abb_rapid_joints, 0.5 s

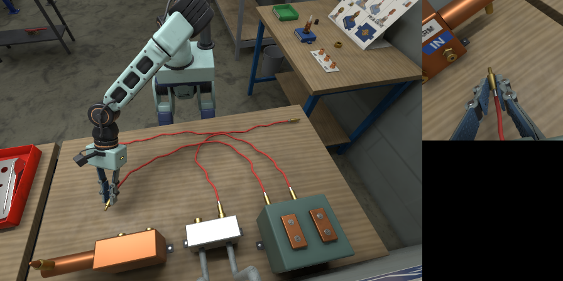R joints -22 56 -60 104 -81 -38 -73, 645 -218 934, 54 -18 -82, -30 -95 0, 15. Torso joints 377. Base. Camera 907 104 1592, -57 3 -82, 7 100 -2
MoveAbsJ [-22.1,56.4,-59.7,103.6,-81.1,-38.4,-73.1], vmax, fine, tool0;
g_MoveTo 15.3;
Set_torso [377.2];
Set_base [0.0,0.0,0.0];

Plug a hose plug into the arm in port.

MoveAbsJ [-16.7,55.3,-56.6,98.3,-83.9,-49.2,-88.8], vmax, fine, tool0;
g_MoveTo 0.0;
